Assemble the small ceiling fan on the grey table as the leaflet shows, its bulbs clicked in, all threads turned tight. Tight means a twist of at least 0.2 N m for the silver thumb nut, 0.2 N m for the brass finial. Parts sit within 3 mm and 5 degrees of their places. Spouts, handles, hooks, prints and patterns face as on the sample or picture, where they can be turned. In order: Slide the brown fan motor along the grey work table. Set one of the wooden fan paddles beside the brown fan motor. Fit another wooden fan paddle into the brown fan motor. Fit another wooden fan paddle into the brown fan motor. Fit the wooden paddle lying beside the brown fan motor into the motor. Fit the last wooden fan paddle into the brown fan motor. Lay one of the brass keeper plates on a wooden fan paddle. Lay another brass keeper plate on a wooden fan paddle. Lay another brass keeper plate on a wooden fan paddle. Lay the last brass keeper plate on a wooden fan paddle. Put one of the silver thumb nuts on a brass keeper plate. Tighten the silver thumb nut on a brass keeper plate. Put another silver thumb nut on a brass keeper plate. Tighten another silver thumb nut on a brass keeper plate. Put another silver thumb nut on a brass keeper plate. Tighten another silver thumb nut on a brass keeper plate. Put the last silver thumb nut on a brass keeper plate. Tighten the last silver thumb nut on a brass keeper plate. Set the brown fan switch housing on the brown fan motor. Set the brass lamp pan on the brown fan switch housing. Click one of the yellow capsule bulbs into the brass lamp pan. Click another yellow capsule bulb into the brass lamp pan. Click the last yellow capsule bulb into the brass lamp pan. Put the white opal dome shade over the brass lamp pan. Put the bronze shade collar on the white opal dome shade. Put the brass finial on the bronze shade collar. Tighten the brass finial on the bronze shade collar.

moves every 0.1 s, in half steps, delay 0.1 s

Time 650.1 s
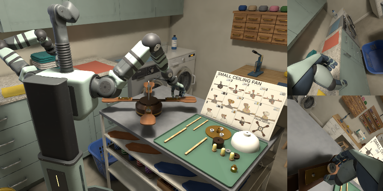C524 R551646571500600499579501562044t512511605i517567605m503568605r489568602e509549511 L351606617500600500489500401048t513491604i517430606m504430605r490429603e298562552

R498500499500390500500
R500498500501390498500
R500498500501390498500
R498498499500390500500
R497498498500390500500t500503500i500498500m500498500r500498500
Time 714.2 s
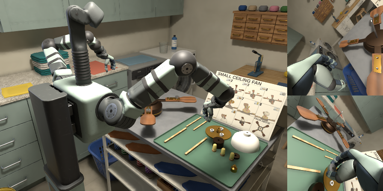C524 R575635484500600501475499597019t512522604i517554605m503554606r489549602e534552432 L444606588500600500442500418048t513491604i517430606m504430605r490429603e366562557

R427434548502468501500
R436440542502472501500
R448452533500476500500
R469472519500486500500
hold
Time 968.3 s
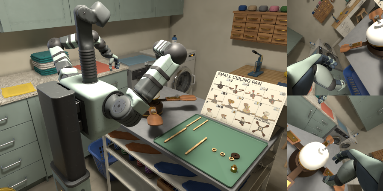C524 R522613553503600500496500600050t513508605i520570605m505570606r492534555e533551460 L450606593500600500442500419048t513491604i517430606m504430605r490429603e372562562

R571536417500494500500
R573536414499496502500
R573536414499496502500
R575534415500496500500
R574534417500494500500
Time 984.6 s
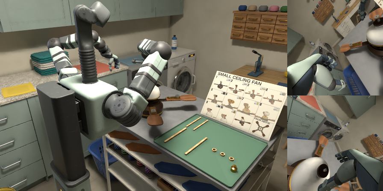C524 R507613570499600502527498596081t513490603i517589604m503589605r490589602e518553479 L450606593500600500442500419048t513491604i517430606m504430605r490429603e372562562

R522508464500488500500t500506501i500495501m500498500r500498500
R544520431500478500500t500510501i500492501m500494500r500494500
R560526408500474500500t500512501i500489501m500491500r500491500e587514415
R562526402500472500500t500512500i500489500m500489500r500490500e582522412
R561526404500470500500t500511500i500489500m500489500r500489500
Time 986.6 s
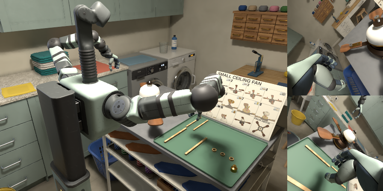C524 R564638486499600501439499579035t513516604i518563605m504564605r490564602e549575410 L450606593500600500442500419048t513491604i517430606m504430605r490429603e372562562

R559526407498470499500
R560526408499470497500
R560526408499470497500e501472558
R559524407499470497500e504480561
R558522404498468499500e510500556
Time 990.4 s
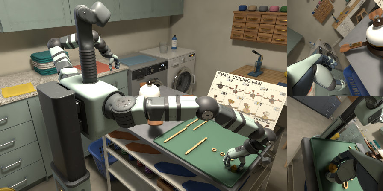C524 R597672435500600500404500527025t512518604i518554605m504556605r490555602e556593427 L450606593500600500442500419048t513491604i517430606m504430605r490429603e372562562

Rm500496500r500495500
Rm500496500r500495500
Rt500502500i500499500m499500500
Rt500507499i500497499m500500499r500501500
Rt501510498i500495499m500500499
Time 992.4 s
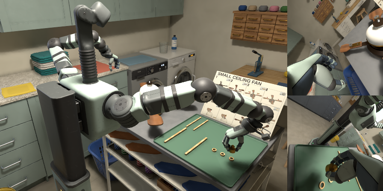C524 R594650445500600500402500520020t513521604i518553605m503552605r490548602e552574431 L450606593500600500442500419048t513491604i517430606m504430605r490429603e372562562

R474422578502490501500
R474424578500490500500
R474422578500490500500
R474424578500490500500
R474424578502490501500
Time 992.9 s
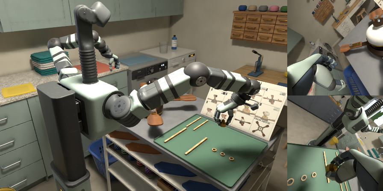C524 R588630466500600500401500511020t513521605i517553605m503552606r490548602e547563439 L450606593500600500442500419048t513491604i517430606m504430605r490429603e372562562

R475424577502492501500
R475424574500492500500
R477432566500492500500
R479444555500492500500
R487468532
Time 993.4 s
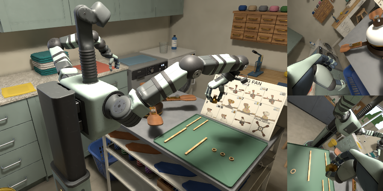C524 R582610486500600500400500502020t513521605i517553605m503552606r490548602e544560448 L450606593500600500442500419048t513491604i517430606m504430605r490429603e372562562

hold
hold
hold
hold
hold
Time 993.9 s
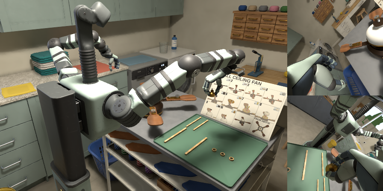C524 R581606490500600500400500501020t513521605i517553605m503552606r490548602e543560451 L450606593500600500442500419048t513491604i517430606m504430605r490429603e372562562

R498500496
hold
hold
hold
B500502503
B499508513
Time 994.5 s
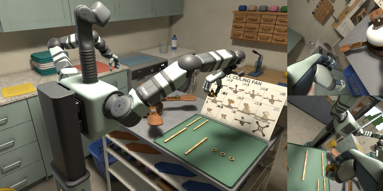C524 R581606490500600500400500501020t513521605i517553605m503552606r490548602e543560451 L450606593500600500442500419048t513491604i517430606m504430605r490429603e372562562

B498518528
B497527543
B495535556
Rt499511497i500494498m500494497 B494540565
Rt499509498i500495499m500495498 B493545572
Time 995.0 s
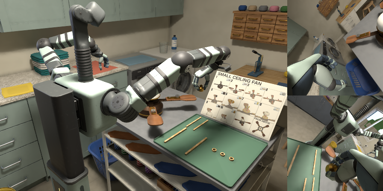C524 R569607512500600500401500489020t513521605i518553605m503552606r490548602e535560469 L427606600500600500452500412048t513491604i517430606m504430605r490429603e352562561

B493547575
B493547575
Ri500495498 B493544571
B494540566
B495535556
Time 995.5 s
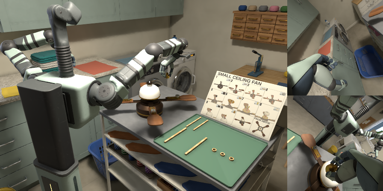C524 R528606560500600500407500463020t512520605i518553605m503552605r490548602e508560509 L368606607500600500477500403048t513491604i517430606m504430605r490429603e308562549

R504500493502500501500 B496527545
B497519530
R508502495 B499509515
hold
hold
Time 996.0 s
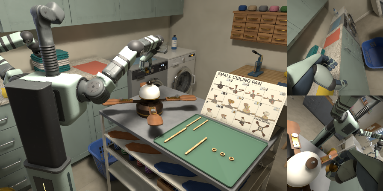C524 R502606580500600500413500450020t512520605i518553605m503552605r490548602e490560527 L337606603501600500491500400048t513491604i517430606m504430605r490429603e286562538

hold
hold
hold
hold
hold
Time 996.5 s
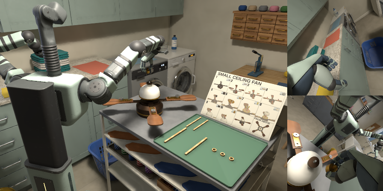C524 R503606580500600500413500450020t512520605i518553605m503552605r490548602e490560527 L338606604500600500491500400048t513491604i517430606m504430605r490429603e286562538

hold
R503510495
R504520493t501510498i499496499m501495498
R504524493500502500500
R504522493
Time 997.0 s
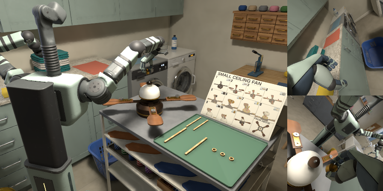C524 R503608580500600500413500450020t512520605i518553605m503552605r490548602e491560527 L338606604500600500491500400048t513491604i517430606m504430605r490429603e286562538

R502514494
hold
hold
R499498497
R500498496
R502500485501500503500
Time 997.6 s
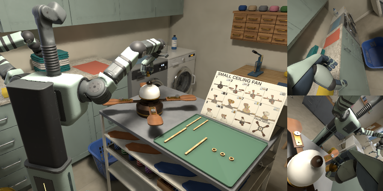C524 R504612579500600500413500451020t513520605i518553605m503552605r490548602e491561526 L338606604500600500491500400048t513491604i517430606m504430605r490429603e286562538

R506500471502500504500
R511500460501500506500
R512504455501500506500
R508512465
R505516482
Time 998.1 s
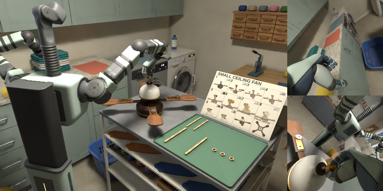C524 R506613571496600501413497451020t513520605i518553605m503552605r490548602e494558520 L338606603500600500491500400048t513491604i517430606m504430605r490429603e286562538

R502512494
hold
hold
R498498496
hold
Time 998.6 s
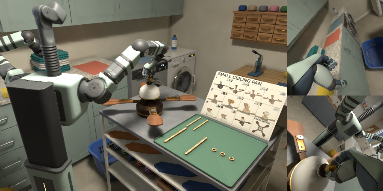C524 R507615570496600501413497451020t513520605i518553605m503552605r490548602e495557519 L338606604500600500491500400048t513491604i517430606m504430605r490429603e286562538

R498504496
R499508497
R499512497
R498510496
R499506494
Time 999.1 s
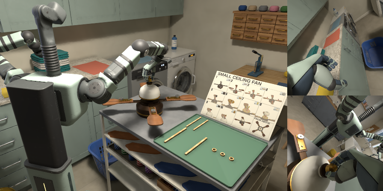C524 R506617570496600501413497451020t513520605i518553605m503552605r490548602e495557519 L338606604500600500491500400048t513491604i517430606m504430605r490429603e286562538

hold
hold
hold
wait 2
R497498498
hold
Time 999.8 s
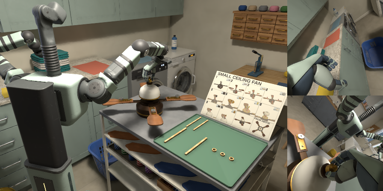C524 R507618570496600501413497451020t513520605i518553605m503552605r490548602e495557519 L338606604500600500491500400048t513491604i517430606m504430605r490429603e286562538

hold
R497500498t500513497i500495499m500494498
R497504498t500510498i500496499m500495498
Rt500512497
Rt500514496i500495498m500495497
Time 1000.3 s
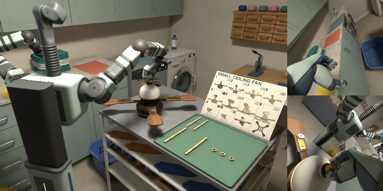C524 R506618570496600501413497451020t513520605i518552605m503552605r490548602e495558519 L338606603500600500491500400048t513491604i517430606m504430605r490429603e286562538

Rt500515496m501494497
hold
hold
R498500496
R498502496
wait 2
R497502498499500497500t500513497i499496499m500495498
R498502499498508492500t500512497i499497499
R498502499497542493500
R498504499499580497500t500511497m500495498
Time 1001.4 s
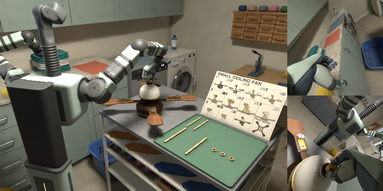C524 R506618570500600500410500455020t513520604i518553605m504552605r490548602e494557519 L338606603500600500491500400048t513491604i517430606m504430605r490429603e286562538

R499504497502600501500t500510498
R499504497502606501500i500497500m500496499
R499504497499608502500i500498500
R499504497499608502500e532506400
R499504497499606502500t502509498m500495498
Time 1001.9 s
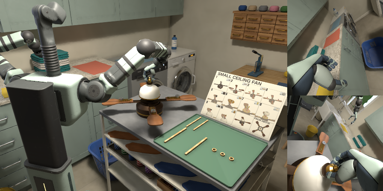C524 R506618570500600500409500542020t511520604i518553605m503552605r490548602e502554499 L338606603500600500491500400048t513491604i517430606m504430605r490429603e286562538

R499504497499604502500e524520413
R498504496499590502500e534548434
R498504496500574500500t502508499i500497499e542568456
R499504494500566500500e533560474
R499504494497576501500e521540489
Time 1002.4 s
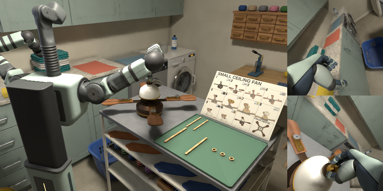C524 R506618570500600501467499595019t512521604i518552605m503553605r490548602e511563479 L338606603500600500491500400048t513491604i517430606m504430605r490429603e286562538

R499504494497592501500e514526509
R499504494498602499500m501495498e505508534
R498504492498606499500e486472555
R498504492498606499500
R497504493498606499500t501505499e428402587
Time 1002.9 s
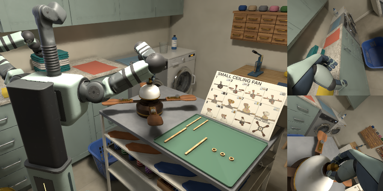C524 R507618570500600500550500587019t513523604i518554605m503556606r490548602e513566483 L338606604500600500491500400048t513491604i517430606m504430605r490429603e286562538

R497502493500606500500e394388596
R498502492499606502500e368396604
R499502490499608502500m500492498e358424609
R501500491498608499500e360458610
R500500493498606499500m500491498e367488610
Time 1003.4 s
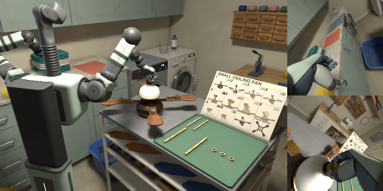C524 R507619570500600500599500510019t515523604i519555605m503555605r490548602e486542507 L338606604500600500491500400048t513491604i517430606m504430605r490429603e286562538

R500498493500606500500e386516605
R497498493500576500500t496505499i499494499
R496498495500536500500
hold
hold
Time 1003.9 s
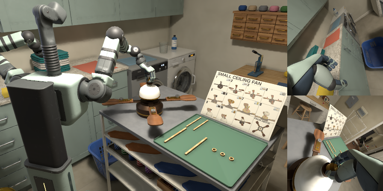C524 R507619570500600500586500449019t515522605i518554606m503553606r490548602e464543527 L338606604500600500491500400048t513491604i517430606m504430605r490429603e286562538

R494500494t497506498m501494497
Rt498503499i500498499m500497499
Rt499500500i500501500m500501500
Rt500499500r500501500
Rt500499500m500501500
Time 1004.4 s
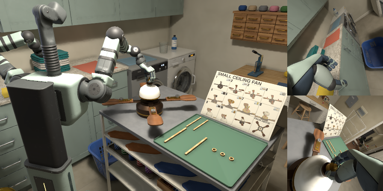C524 R507619570500600500586500449022t515521605i519555606m503554606r490548602e464543527 L338606604500600500491500400048t513491604i517430606m504430605r490429603e286562538

Rt500499500i499500500m500501500r500502500
Rt500498500i500501500m500502500r500503500
Rt500495500i500505499m500506500r500507500
Rt499495500i499507499m500508500r500510500
Rt498498500m500506499r500511500
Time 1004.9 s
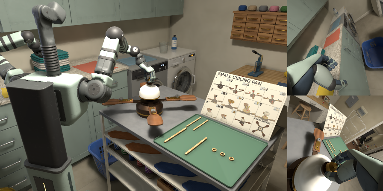C524 R507619570500600500586500449029t515517605i519559606m503558606r490553602e463543527 L338606604500600500491500400048t513491604i517430606m504430605r490429603e286562538

Ri499502500r500508500
Ri500499500
R502500497500498500500
R502498497500468500500t500497500i500503500m500504500r500504500
R504496498500426500500t500495500i500505500m500505500r500506500
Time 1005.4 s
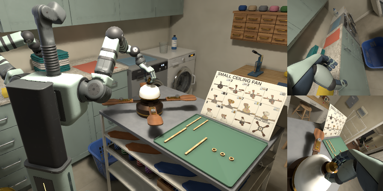C524 R507619570500600499588500452034t513516605i518563605m503563605r490563602e463543527 L338606604500600500491500400048t513491604i517430606m504430605r490429603e286562538

R502496497500398500500
R500496496502390501500
R499498497502390501500
R500500500500392500500
R500502500500410500500
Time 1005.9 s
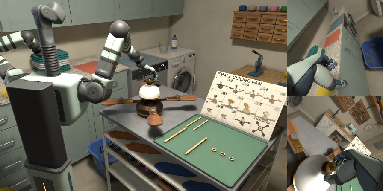C524 R506618570500600500591500542044t513512605i518567605m503567605r490568602e473534504 L338606603500600500491500400048t513491604i517430606m504430605r490429603e286562538

R500502500500438500500e590540432
R499500497500454500500e613568444
R500500496500460500500e605578453
R502500497500460500500e583574462
R499502497500450500500e575584464
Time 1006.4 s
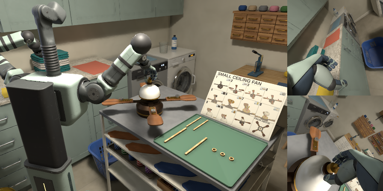C524 R506618570500600500557500582044t513511605i518567605m503567605r490568602e497545486 L338606604500600500491500400048t513491604i517430606m504430605r490429603e286562538

R497500498500426500500e576604463
R497500498500404500500e569616473
R501502498500392500500e550598496
R502502497500390500500e528562523
R499500497501388498500e508518543
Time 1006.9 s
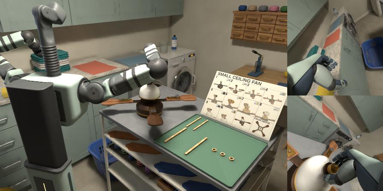C524 R507619570500600500484500599044t513511605i518567605m503567605r490568602e515571479 L338606603500600500491500400048t513491604i517430606m504430605r490429603e286562538

R497498498501388498500
R496496500501388498500
R497496498501388498500t500504500i500498500m500498500r500497500
R497496498503388499500t500505500i500495500m500495500r500495500
R497494501503390499500r500495500e409438625
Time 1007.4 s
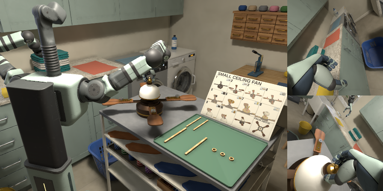C524 R507619570500600500408500539041t513513605i518567605m503567605r490567602e510564497 L338606603500600500491500400048t513491604i517430606m504430605r490429603e286562538

R498494499500390500500t500504499i500498500m500499500e414460606
R499494494498388499500t499500500m501500500r500499500e429482586
R499496490498388499500t500501500i500499500m500499500r500499500e446500570
R500498493500402500500t500505500i500496500m500498500e462510552
R500500496500442500500t501508498i500495499m500497499
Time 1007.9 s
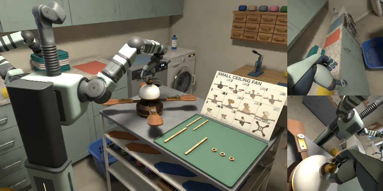C524 R506618570500600500417500444034t513517604i518563605m503563605r490563602e490555522 L338606604500600500491500400048t513491604i517430606m504430605r490429603e286562538

Rt500499500i500499500m500499500
Ri500502500
Rt499498501i500499501m500499501r500497500
Ri500496500m500496500r500494500
Ri500495500m500495500
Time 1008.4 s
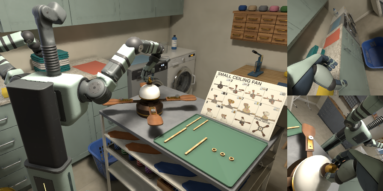C524 R506618570500600500427500431032t513517605i518560605m503561605r490561602e487555525 L338606603500600500491500400048t513491604i517430606m504430605r490429603e286562538

Ri500494500m500495500r500494500
Ri500495500m500495500r500494500
Ri500495500m500495500r500494500
Ri500498500m500495500r500494500
Ri500499500m500495500r500494500
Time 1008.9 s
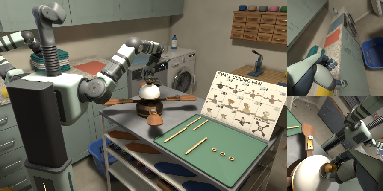C524 R506618570500600500427500432024t512517605i518554606m503553605r490552602e487555525 L338606604500600500491500400048t513491604i517430606m504430605r490429603e286562538

Rm500495500r500494500
Rm500497500r500494500
Rt501508499i500496499m500499499r500499500
Ri500495499
R502500497500512500500t501509499
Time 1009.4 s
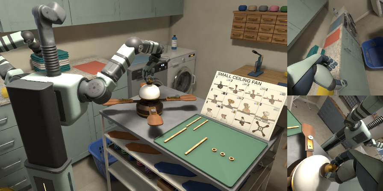C524 R506618570500600500427500432021t513519605i518553606m503551606r490545603e487555525 L338606604500600500491500400048t513491604i517430606m504430605r490429603e286562538

R499500497500554500500m500498499
R499500497502592501500i499495498
R500500496502608501500
R502500494502610501500t502507498i499495498
R499500494501610503500t503508498i500494498
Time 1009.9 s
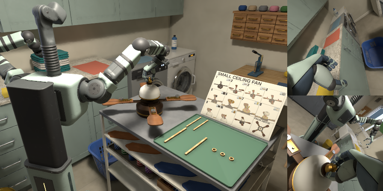C524 R506618570500600500401500490020t511520605i517553605m503551605r490546603e496555514 L338606604500600500491500400048t513491604i517430606m504430605r490429603e286562538

R498500496499612502500t504509498m501497499
R499502494499610502500
R499502494500610500500
R496502495500608500500
R496502495499608502500e530550441
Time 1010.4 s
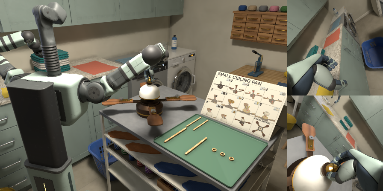C524 R507618571500600500438500578019t510520604i518553605m504552605r490546603e508558486 L338606604500600500491500400048t513491604i517430606m504430605r490429603e286562538

R494502494499608502500e534562469
R494502494497608501500e524546499
R495502492498610499500t506508499e507512530
R494502494498612499500e485468554
R494502494498610499500e455424575
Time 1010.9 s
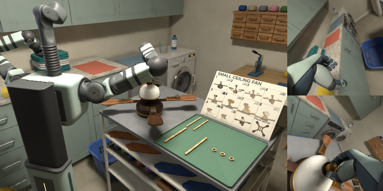C524 R507618570500600501531499595019t512522604i518554605m504553606r490546603e514568480 L339606604500600500491500400048t513491604i517430606m504430605r490429603e286562538

R493502496498610499500e420394594
R493500496498612499500e386384605
R495500497498612499500e362398614
R495500497498612499500e353426617
R497498498500612500500e355462617
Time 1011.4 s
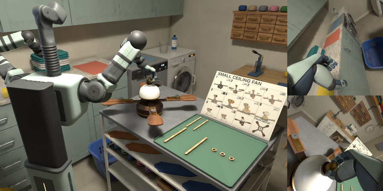C524 R507619570500600500597500525019t514522605i518555606m504552606r490546603e492545502 L338606603500600500491500400048t513491604i517430606m504430605r490429603e286562538

R498498496500612500500e366496614
R498498499500602500500t500507498i499491498e387522604
R497496501500562500500t499506498i499492498
Rt499507498
Rm500495498
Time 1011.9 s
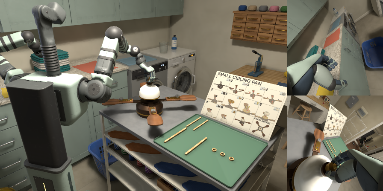C524 R507619570500600500586500449020t513522604i518555606m504552606r490546603e463543527 L338606604500600500491500400048t513491604i517430606m504430605r490429603e286562538

hold
Rt501505499i499494499m500497499
Rt500502500i500498500m500499500
Rt500499500i500501500m500501500
Rr500501500
Rt500499500m500501500r500502500
